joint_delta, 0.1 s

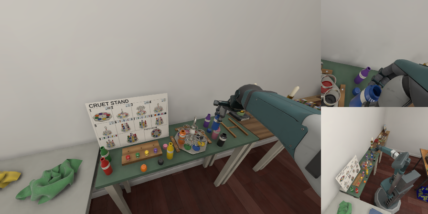R joints -14 2 97 43 8, 564 142 195, 0 8 -100, 99 13 1, 28, tips 15 26 124, 24 69 125, 6 70 125. Torso joints 399. Base. Camera 19 214 571, 74 38 -55, 46 -89 0

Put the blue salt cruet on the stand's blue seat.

R451447573485503486t502515496i499492498m500493498 B500500500
